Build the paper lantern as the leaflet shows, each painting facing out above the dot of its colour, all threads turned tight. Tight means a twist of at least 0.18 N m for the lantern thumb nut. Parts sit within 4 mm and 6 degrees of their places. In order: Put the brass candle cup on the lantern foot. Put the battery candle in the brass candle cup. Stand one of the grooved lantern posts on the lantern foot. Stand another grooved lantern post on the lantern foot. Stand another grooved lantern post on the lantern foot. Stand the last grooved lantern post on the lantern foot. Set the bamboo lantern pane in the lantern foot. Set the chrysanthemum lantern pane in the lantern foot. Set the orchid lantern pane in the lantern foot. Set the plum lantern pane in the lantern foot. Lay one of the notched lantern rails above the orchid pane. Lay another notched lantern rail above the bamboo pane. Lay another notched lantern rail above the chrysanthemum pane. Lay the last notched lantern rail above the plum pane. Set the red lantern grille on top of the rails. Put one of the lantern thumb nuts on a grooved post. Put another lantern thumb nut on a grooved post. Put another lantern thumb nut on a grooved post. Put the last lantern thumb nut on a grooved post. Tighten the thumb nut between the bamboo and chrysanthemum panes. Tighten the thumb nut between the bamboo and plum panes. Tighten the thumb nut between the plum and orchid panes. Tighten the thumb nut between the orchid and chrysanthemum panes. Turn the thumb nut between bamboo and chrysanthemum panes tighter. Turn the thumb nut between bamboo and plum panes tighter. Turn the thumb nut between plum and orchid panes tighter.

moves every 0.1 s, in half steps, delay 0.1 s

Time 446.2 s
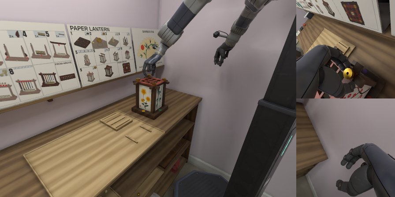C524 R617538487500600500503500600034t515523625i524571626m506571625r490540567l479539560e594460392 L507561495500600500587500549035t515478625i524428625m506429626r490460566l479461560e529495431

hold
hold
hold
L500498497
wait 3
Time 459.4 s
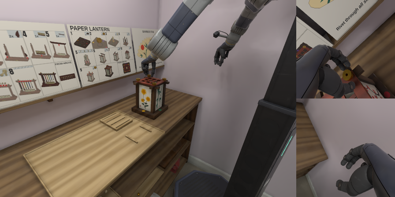C524 R617538487500600500503500600034t515523625i524571626m506571625r490540567l479539560e594460392 L507561495501600500575499433034t515478625i524429626m507429625r490460566l478460558e517506397

L503500497497396503500
L500498497497396503500l500501501
L502500496497394500500
L506498497497404500500l500500501e534456599
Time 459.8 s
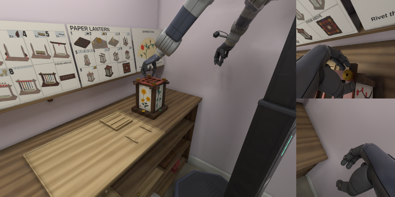C524 R617538487500600500503500600034t515523625i524571626m506571625r490540567l479539560e594460392 L506561495500600501600500506034t515478625i524429626m507429625r490460566l479461559e525504415

L509498498497444500500
L506498497499482501500
L502498496
hold
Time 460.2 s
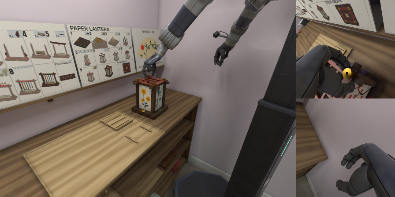C524 R617538487500600500503500600034t515523625i524571626m506571625r490540567l479539560e594460392 L507561495500600500592500540034t515478625i524429626m507429625r490460566l479461560e529499428

hold
Lt500498500i500502500m500501500
Lt500494500i500506500m500505500
Lt500494500
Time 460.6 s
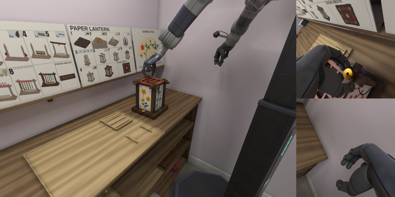C524 R617538487500600500503500600034t515523625i524571626m506571625r490540567l479539560e594460392 L507561495500600500592500540032t515477625i524430626m507430625r490460566l479461560e529499428

Lt500494500i500506500m500505500
Lt500495500i500506500m500505500
Lt500495500i500506500m500506500
Lt500498499i500502499m500502499
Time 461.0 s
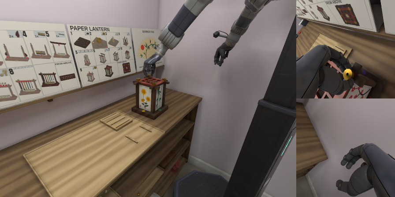C524 R617538487500600500503500600034t515523625i524571626m506571625r490540567l479539560e594460392 L507561495500600500592500540020t515471625i524437626m507435626r490460566l479461560e529499428

Lt501490497i499505498m499504498r500500498l500500499
Lt502483494i498508497m499507496r500500497l500500497
Lt502479493i498510497m499510496r500500497l501500497
Lr500500497
L503498497500510500500i498511497r500500497l501499498
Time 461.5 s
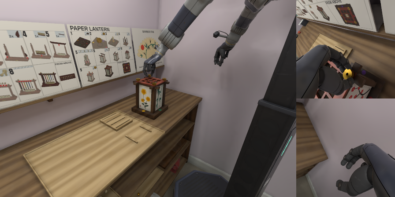C524 R617538487500600500503500600034t515523625i524571626m506571625r490540567l479539560e594460392 L507561495500600500592500540017t515469624i524437626m506436625r490460564l479461557e529499428

L500498497500526500500r500500497l501500498
L500498497500552500500r500500497l500500498
L500500497500580500500r500500497l500500498
L501500499501598499500e466528406
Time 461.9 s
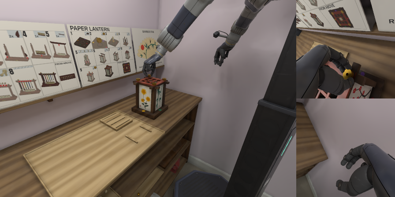C524 R617538487500600500503500600034t515523625i524571626m506571625r490540567l479539560e594460392 L506561495500600500598500520017t516469624i523438626m506436625r490460560l479460555e527502422

L503500497501602499500t500481493r500499498l500499498
L503500497500602500500e473514411
L503498500500602500500
L503498500500600500500r499499499l500499499e460486436
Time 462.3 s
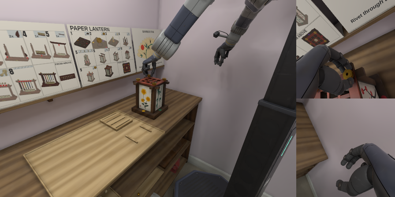C524 R617538486500600500503500600034t515523625i524571626m506571625r490540567l479539560e594461392 L506561495500600499579500439017t516469624i523438626m506437625r490459558l479459552e519507398

L503498500501598499500
L501500499500590497500
L501498499501580499500r500499499
L501498499500574500500
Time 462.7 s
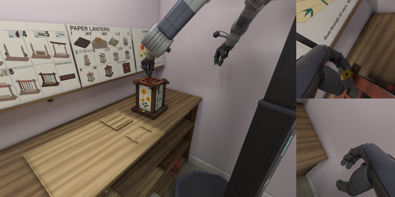C524 R617538487500600500503500600034t515523625i524571626m506571625r490540567l479539560e594460392 L507561495500600499528499404017t515469624i523438626m506437625r490459557l478458552e510501392

L500500500500570500500
L500500500499568499500
L500498500499568499500
L500498500500574500500
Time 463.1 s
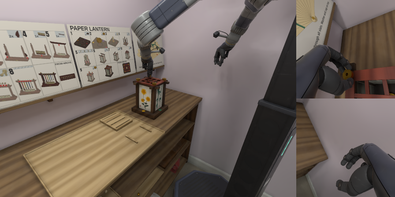C524 R617538487500600500503500600034t515523625i524571626m506571625r490540567l479539560e594461392 L506561495500600499475499403017t515469624i523438626m506437625r490458556l478458551e503492395

L503500500500586500500
L503498500501578499500
L504498502501544499500
hold
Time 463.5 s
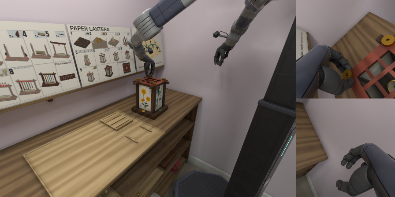C524 R617538487500600500503500600034t515523625i524571626m506571625r490540567l479539560e594460392 L506561495500600500426500432017t515469624i523438626m506437625r490458556l478458551e504489409

Lt499481494m500508497r500499499
hold
Lt499488497i499506498m500505498
Lt501498500i500501500m500501500r500501500
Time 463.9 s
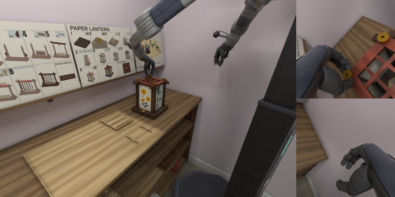C524 R617538486500600500503500600034t515523625i524571626m506571625r490540567l479539560e594460392 L506561495500600500422500437017t515470624i523439626m506437625r490457556l478458551e504488411

L503498500500494500500t501501500i500498500m500499500e494496497
L503498500500484500500t501502500i500497500m500497500
L501498499499468501500t500502500i500496500m500496500
L503500497499442501500t500505500i500492500m500494500r500500502l500501501
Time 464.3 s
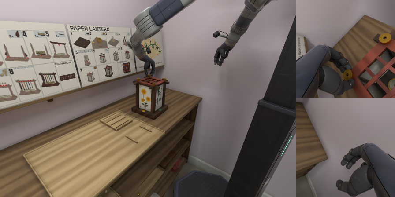C524 R617538487500600500503500600034t515523625i524571626m506571625r490540567l479539560e594461392 L506561495500600500426500433021t515473625i523437626m506436625r490458556l478458551e503488409

L503500497499424501500t500505500m500495500r500501504l500501504
L506498497500422500500r500501507l500501503e507524442
L506496497501424499500t500501500l501501506e526542454
L506498500500426500500r500501504l501501504
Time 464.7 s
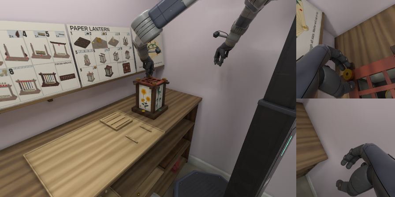C524 R617538487500600500503500600034t515523625i524571626m506571625r490540567l479539560e594460392 L506561495500600499468499405033t515477625i523429626m506430625r490459560l478460554e503492397

L503498503501424501500r500500502l501501503e540544482
L501498501500424503500r500500502
L501500499499418501500r500500502l500500501
L501500499499406501500
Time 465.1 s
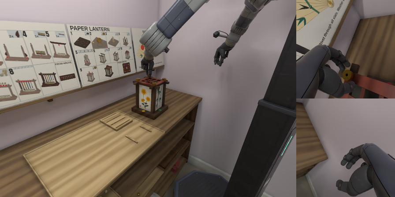C524 R617538487500600500503500600034t515523625i524571626m506571625r490540567l479539560e594460392 L507561495500600500523500403034t515478625i523429626m506429625r490460565l479461559e512502392

L501500499499398501500e550526549
L503500497499396501500
L501502499497396503500e523492585
L501502499497394503500
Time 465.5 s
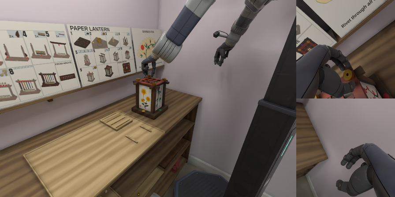C524 R617538487500600500503500600034t515523625i524571626m506571625r490540567l479539560e594460392 L506561495501600501582499443034t515478625i523429626m506429625r490460566l479461559e523509400

L501500499499394501500
L503500497499396501500e528456607
L504498496497412500500
L506496497497452500500
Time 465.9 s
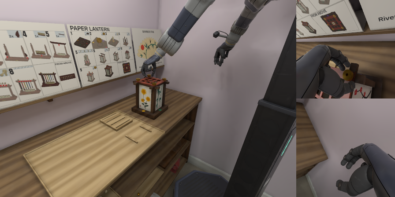C524 R617538487500600500503500600034t515523625i524571626m506571625r490540567l479539560e594460392 L506561495500600501596500527034t515478625i523429626m506429625r490460566l479461559e530500426

hold
hold
L502498496500500500500
hold
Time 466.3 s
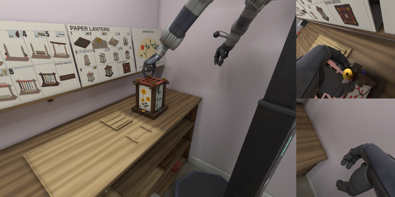C524 R617538487500600500503500600034t515523625i524571626m506571625r490540567l479539560e594460392 L506561495500600500592500539034t515478625i523429626m506429625r490460566l479461559e531499428

hold
Lt500494500i500506500m500505500
hold
Lt500494500i500506500m500505500
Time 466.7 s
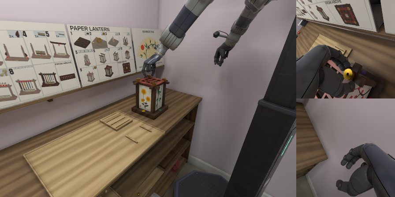C524 R617538487500600500503500600034t515523625i524571626m506571625r490540567l479539560e594460392 L506561495500600500592500539031t515476625i523430626m506430625r490460566l479461559e531499428

Lt500495500i500506500m500505500
Lt500495500i500506500m500505500
Lt500500499i500501499m501505500
Lt500493498i500505498m500502499
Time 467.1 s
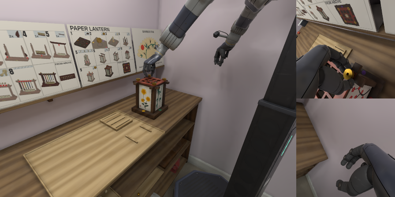C524 R617538487500600500503500600034t515523625i524571626m506571625r490540567l479539560e594460392 L506561495500600500592500539020t515471625i524436626m506437626r490460566l479461559e530499428

Lt501485495i499508497m500505497r500500497l500500498
Lt502482495i499509498m500506497
Lt502484496m500505498r500500497l501500497
L503498500500506500500t502485496r500500497
L503498500500520500500r500500497l501499498
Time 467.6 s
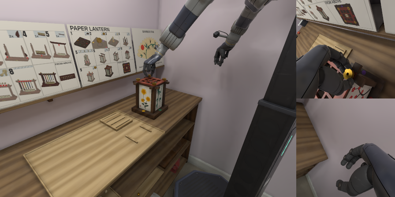C524 R617538487500600500503500600034t515523625i524571626m506571625r490540567l479539560e594460392 L506561495500600500592500539017t515470624i524437626m506437625r490460563l479461557e531499428

L501498499500544500500t502486496m500506497r500500497l500500498
L500500500500574500500t502485496i498510497r500500497l500500498
L501500499500594500500t502486496l500500498e471534410
L501498499501600499500t502483495r500499498l500499498
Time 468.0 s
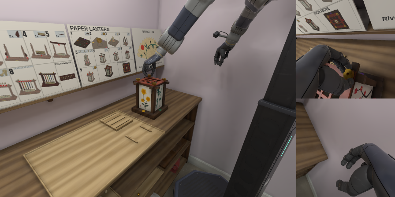C524 R617538487500600500503500600034t515523625i524571626m506571625r490540567l479539560e594460392 L506561495500600499600500507017t515470624i524437626m506438625r490460559l479460554e528504418

L503500500501602499500t503481494i498511496m499507497l500499498
L503500500500602500500t502483495i498510497m499506498r499499498e477510418
L506498500500602500500t503481494r499499499l500499499
L506498500501600499500t502483495l500499499e454478450
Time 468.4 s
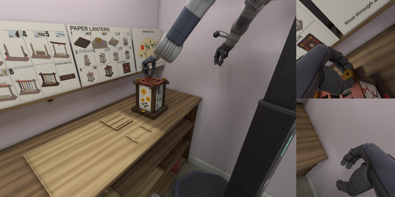C524 R617538486500600500503500600034t515523625i524571626m506571625r490540567l479539560e594461392 L506561495500600499577499436017t515470624i524437626m506438624r490459557l479459552e522509399

L504498502501596499500t502485495i499510497m500505498r500498499
L503500500500588500500
L504500499500580500500t502483495m500506498
L504498499501576499500t502480493i498511496m500507497
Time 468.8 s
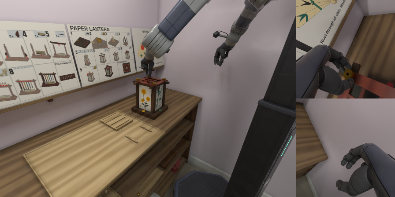C524 R617538486500600500503500600034t515523625i524571626m506571625r490540567l479539560e594461392 L506561495500600499515499401017t515470624i524437626m506438625r490457556l478458551e511502392

L503498500501574499500t502479493i498512496
L503498500500574500500
L504498499499580499500
L504500499500588497500
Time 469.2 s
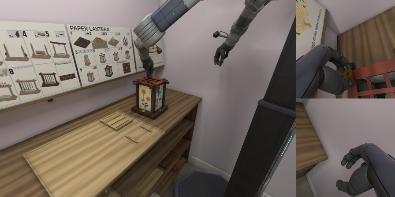C524 R617538487500600500503500600034t515523625i524571626m506571625r490540567l479539560e594461392 L506561495499600499460499408017t516469624i524437626m506438625r490457556l478458551e505494398

L506498500501572499500t502482495i498511497m500506498
L506496500503536500500t502480493i498512496
Lt502483495i498511497m500505498
L503498497500500500500t501480493m500506497
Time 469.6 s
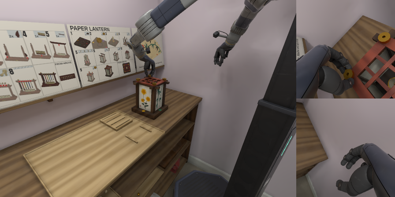C524 R617538487500600500503500600034t515523625i524571626m506571625r490540567l479539560e594460392 L506561495500600500422500437017t516470624i524437626m506439625r490457556l478458551e505490411

Lt501482495m500505498
Lt501485496i499509497m500504499
Lt501486496
Lm500504498
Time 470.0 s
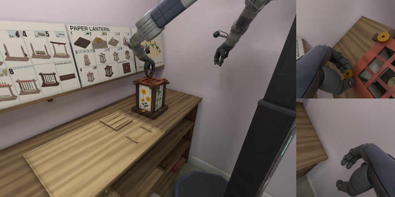C524 R617538486500600500503500600034t515523625i524571626m506571625r490540567l479539560e594460392 L506561495500600500422500437017t516470624i523437626m506438625r490457556l478458551e505490411

L504498502
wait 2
L506498500t500488497i499507498m500503499
L506498500500496500500t500496499i500502499m500501499
L506498500500486500500t500501500i500499500m500499500
